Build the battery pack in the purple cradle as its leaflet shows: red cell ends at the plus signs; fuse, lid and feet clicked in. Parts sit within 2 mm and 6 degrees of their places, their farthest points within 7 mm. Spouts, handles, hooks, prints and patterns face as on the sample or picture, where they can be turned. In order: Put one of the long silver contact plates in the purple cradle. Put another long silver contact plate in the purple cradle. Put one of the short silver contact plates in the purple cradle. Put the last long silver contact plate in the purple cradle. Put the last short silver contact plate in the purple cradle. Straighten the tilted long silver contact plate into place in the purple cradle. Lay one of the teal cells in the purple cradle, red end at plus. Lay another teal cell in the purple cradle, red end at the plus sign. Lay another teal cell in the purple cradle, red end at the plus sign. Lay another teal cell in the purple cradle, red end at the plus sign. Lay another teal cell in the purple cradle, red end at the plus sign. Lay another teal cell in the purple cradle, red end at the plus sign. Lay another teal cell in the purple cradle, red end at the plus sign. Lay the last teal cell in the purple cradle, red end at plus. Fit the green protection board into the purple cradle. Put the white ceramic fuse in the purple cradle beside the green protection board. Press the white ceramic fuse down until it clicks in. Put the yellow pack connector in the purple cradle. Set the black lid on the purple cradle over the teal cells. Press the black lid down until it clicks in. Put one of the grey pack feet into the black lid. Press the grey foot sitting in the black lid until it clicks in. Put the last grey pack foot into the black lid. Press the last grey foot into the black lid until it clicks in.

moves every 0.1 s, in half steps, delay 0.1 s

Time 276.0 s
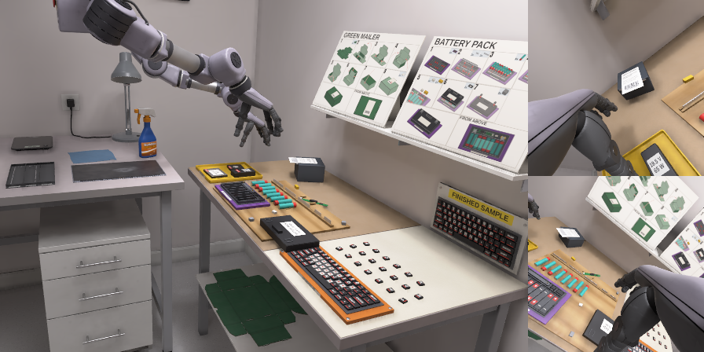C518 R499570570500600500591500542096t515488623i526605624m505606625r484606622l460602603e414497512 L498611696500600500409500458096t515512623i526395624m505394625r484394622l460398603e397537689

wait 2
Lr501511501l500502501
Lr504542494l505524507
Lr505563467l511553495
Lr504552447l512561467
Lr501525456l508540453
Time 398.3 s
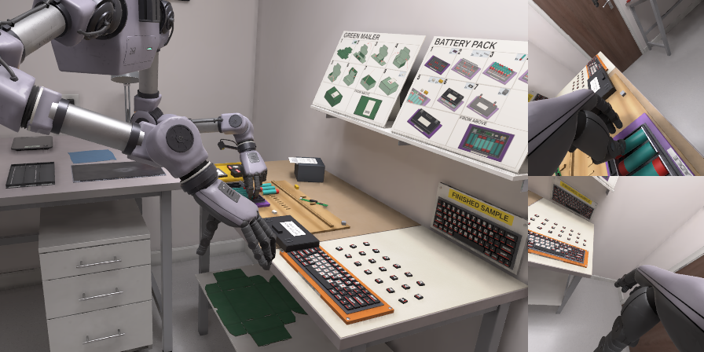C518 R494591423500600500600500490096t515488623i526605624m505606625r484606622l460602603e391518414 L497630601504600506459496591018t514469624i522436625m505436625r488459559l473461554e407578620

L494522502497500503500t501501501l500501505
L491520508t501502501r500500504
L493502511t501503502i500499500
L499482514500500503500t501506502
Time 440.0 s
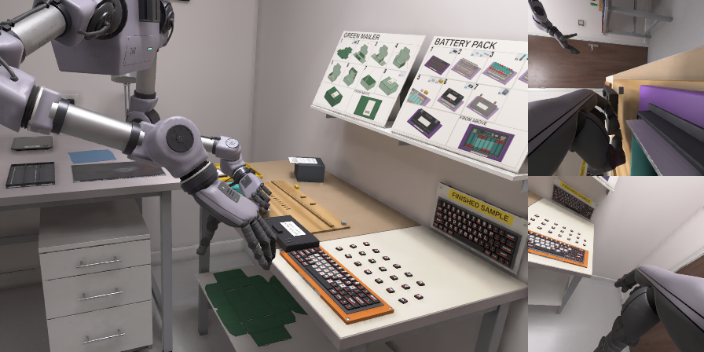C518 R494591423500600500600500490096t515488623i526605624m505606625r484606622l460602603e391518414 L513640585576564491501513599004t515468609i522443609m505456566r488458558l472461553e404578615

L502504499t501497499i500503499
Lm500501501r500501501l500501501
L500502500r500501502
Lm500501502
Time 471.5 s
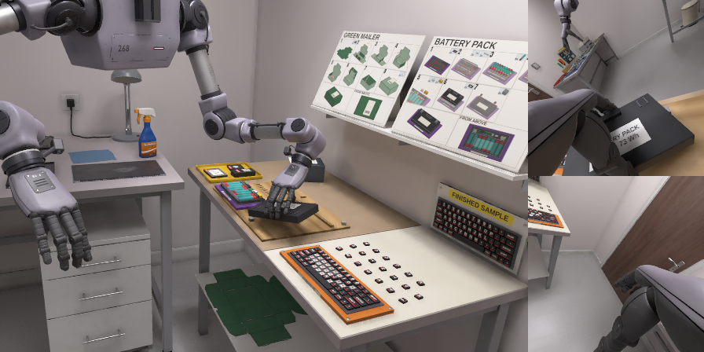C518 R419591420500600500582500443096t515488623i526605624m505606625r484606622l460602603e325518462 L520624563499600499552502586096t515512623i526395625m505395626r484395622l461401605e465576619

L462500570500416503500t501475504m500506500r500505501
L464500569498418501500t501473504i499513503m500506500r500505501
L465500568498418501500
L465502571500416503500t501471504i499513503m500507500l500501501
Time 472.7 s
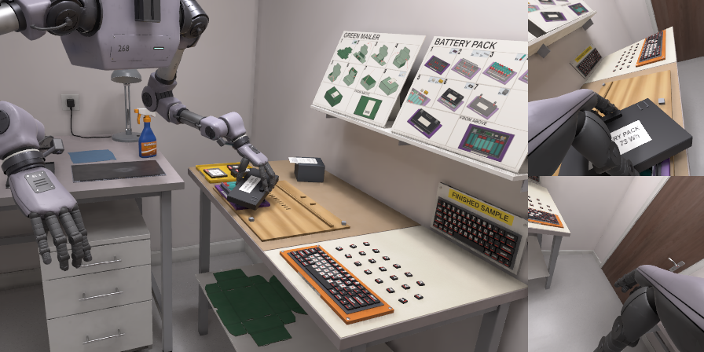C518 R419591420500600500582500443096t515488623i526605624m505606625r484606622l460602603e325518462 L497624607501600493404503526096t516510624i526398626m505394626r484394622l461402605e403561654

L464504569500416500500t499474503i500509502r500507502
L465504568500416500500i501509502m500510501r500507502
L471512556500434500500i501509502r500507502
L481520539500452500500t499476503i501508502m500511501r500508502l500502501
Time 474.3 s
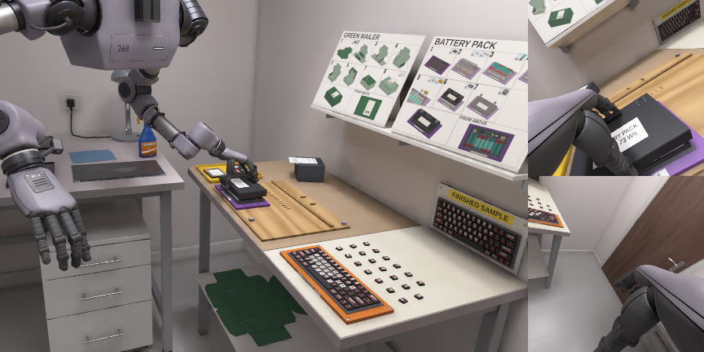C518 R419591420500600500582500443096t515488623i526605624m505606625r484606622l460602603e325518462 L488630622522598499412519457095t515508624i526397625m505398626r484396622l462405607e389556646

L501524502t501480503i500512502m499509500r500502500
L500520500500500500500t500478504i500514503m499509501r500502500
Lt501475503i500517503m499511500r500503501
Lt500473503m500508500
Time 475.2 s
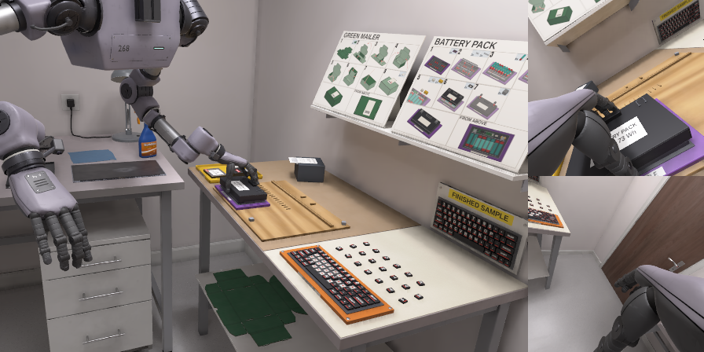C518 R419591420500600500582500443096t515488623i526605624m505606625r484606622l460602603e325518462 L488631622522597499412519456095t515507625i526396625m505397625r484397622l462405607e390556647

L498478501t501483503i499512503m500507501
L500474503t501478504i499513503r500503501
L498478504t501477504i499514503m500508501
L494484515t502476503i499515503r500504501
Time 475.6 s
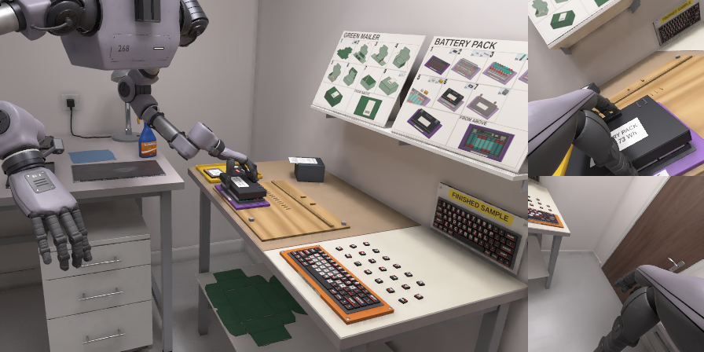C518 R419591420500600500582500443096t515488623i526605624m505606625r484606622l460602603e325518462 L488627622522597499412520457095t515507625i526397625m505397625r484397622l462405607e388555647

L489492527t502475503r500503501
L484498537i499516503m500509500
L481500539t501477503
L483500535t501480503i499514503r500502500
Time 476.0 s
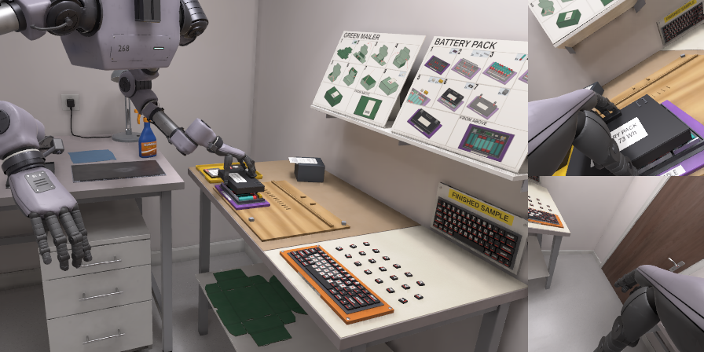C518 R419591420500600500582500443096t515488623i526605624m505606625r484606622l460602603e325518462 L485626629522597499412520457094t515506625i526397625m505398625r484398622l462405607e388550655

L487500529t501481503i499512503m500507501
L493500516t501482503i499511503m500506501r500501500
Lt501483503
Lt502481503i499512502r500502500
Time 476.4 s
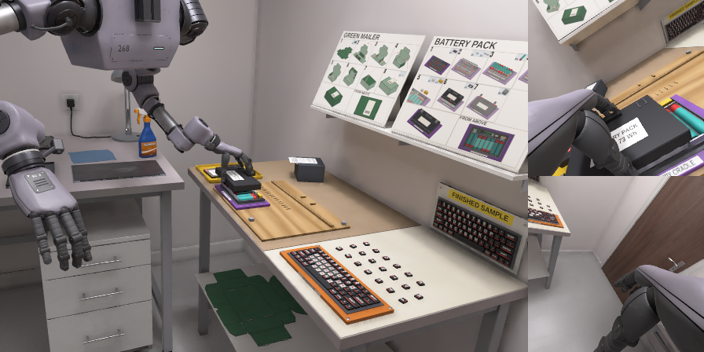C518 R419591420500600500582500443096t515488623i526605624m505606625r484606622l460602603e325518462 L483626633522597499412520457095t515507625i526397625m505397625r484397622l462405607e388547660

Lt502475503i499515503m500508500r500503501
Lt502472503i499516503m500509500
L505500491499500498500t501474503i499515503
L511500475497502497500t501478503i499514503m500508501r500502500
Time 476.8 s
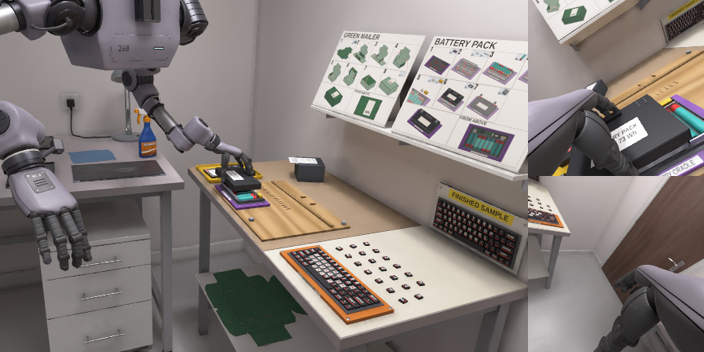C518 R419591420500600500582500443096t515488623i526605624m505606625r484606622l460602603e325518462 L483626632523597498412520457094t515506625i526397625m505397625r484398622l462405607e388547659

L516500463496502495500t501481503i499513503m500507501r500501500
L517502458495502494500t501482503i499512503
L516502463495502494500r500502500
L512504474
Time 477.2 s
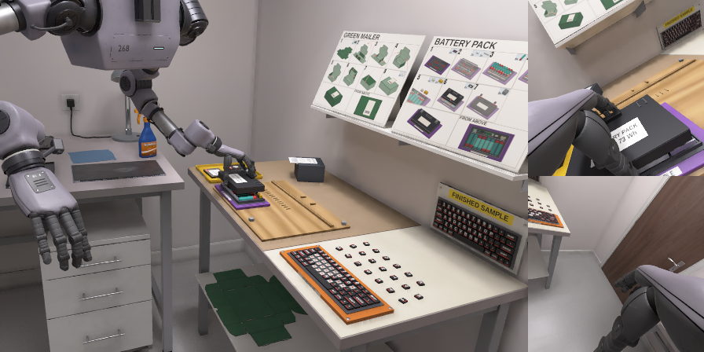C518 R419591420500600500582500443096t515488623i526605624m505606625r484606622l460602603e325518462 L487626624527596495412522457095t515507625i526397625m505398625r484398622l462405607e388552652

L508508485499502498500t501479503i499513502
L502516493t501477503r500503501
L500518497
L500516500t501480503i499512503
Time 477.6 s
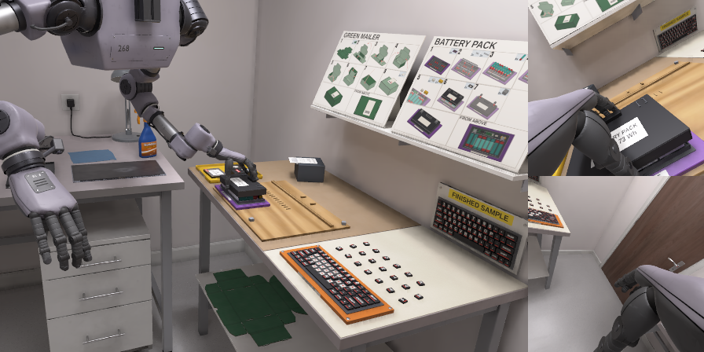C518 R419591420500600500582500443096t515488623i526605624m505606625r484606622l460602603e325518462 L488629622527596494412522458094t515507625i526397625m505398625r484398622l462405607e389554651

L500510500t501482503i499511503r500501500
Lt500484503m500506501
hold
L500500500t501482503m500506500
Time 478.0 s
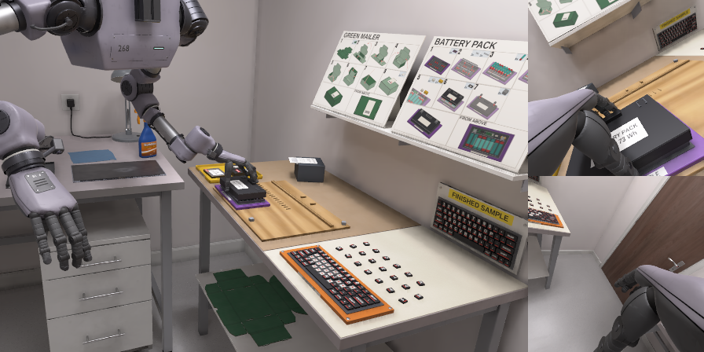C518 R419591420500600500582500443096t515488623i526605624m505606625r484606622l460602603e325518462 L488630622527596494412522458095t515507624i526397625m505398626r484398622l462405607e390554651

Lt501477503i499513503m500507500r500502500
Lt501476503i499514503m500508500
L500502500501500502500t501477503r500503501
L500506500503500503500t501479503i499514503
L500510500t501481503i499513503m500507501
L500512500t501482503i499512503r500502500
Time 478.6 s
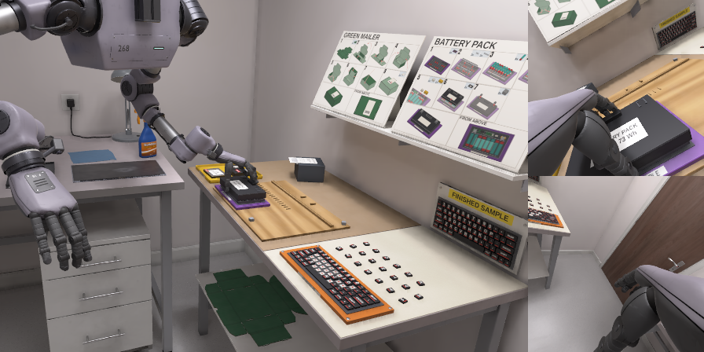C518 R419591420500600500582500443096t515488623i526605624m505606625r484606622l460602603e325518462 L488631622526596495412522458094t515507625i526397625m505398625r484398622l462405607e390555650

L500512500t501482503
L500510500
L500504500t502479503i499513502r500502500
Lt502477503m500508500r500503501
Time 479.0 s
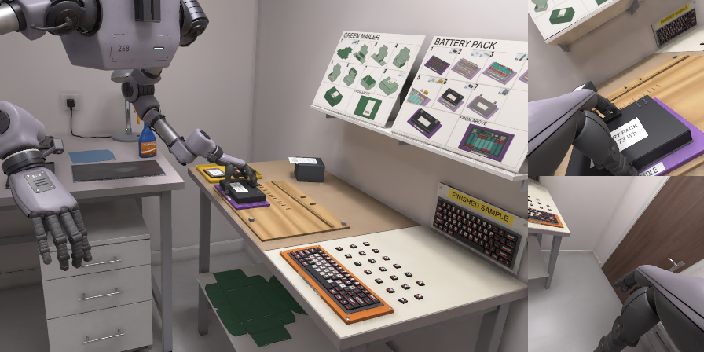C518 R419591420500600500582500443096t515488623i526605624m505606625r484606622l460602603e325518462 L488633622526596495412522458095t515507625i526397625m505398625r484398622l462405607e391555650

hold
Lt501480503i499512503m500507501
Lt500491502i500505502m500503501r500501500
Lt500501500i500500501m500500501r500500499
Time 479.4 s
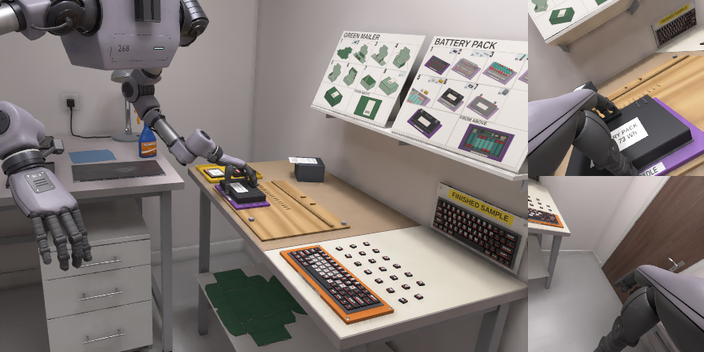C518 R419591420500600500582500443096t515488623i526605624m505606625r484606622l460602603e325518462 L488633622526596496412522458095t515507625i526397625m505397625r484398622l462405607e391555650

Li500499500r500499500l500499500
Lm500499500r500499500
Lt501500500m500499500r500499500l500498499
Lt500501500i500499500m500497500r500498500l499497499
Lt500506498i501495498m500494498r499494499l499494497
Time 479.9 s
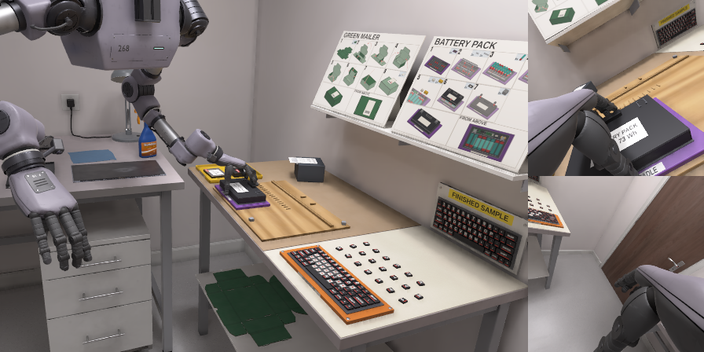C518 R419591420500600500582500443096t515488623i526605624m505606625r484606622l460602603e325518462 L488633622526596496412522458096t516509624i526395624m505396626r484396621l462405607e391555650

Lt500507496i501494496m500491496r499493498l498490495
Lt500506497i501494496m500492496r500495498
Li500497498m500498499r500498499l499494496
Li500498499
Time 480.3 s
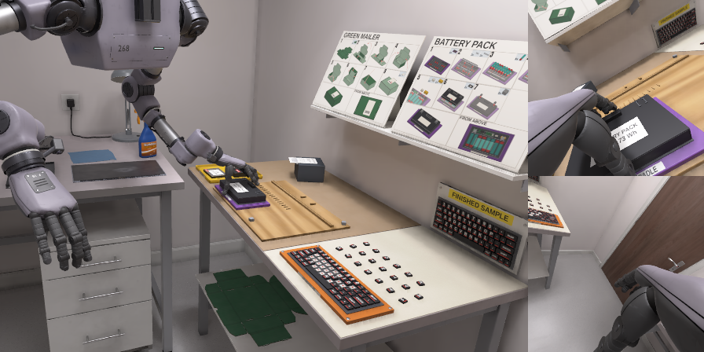C518 R419591420500600500582500443096t515488623i526605624m505606625r484606622l460602603e325518462 L488633622526597495412522458096t515516621i526392623m505387622r483389620l460395602e391555650

Lm500503501
hold
hold
Li500497498
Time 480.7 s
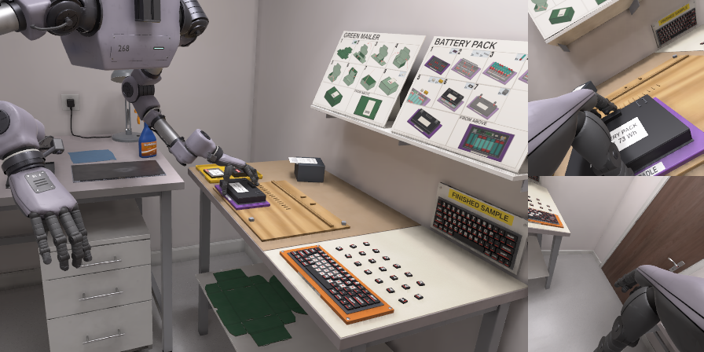C518 R419591420500600500582500443096t515488623i526605624m505606625r484606622l460602603e325518462 L488633622526596495412522458096t515517621i526394624m505390623r483389620l459394600e391555650

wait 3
L500488500
L500472500
L500464500
L500464500
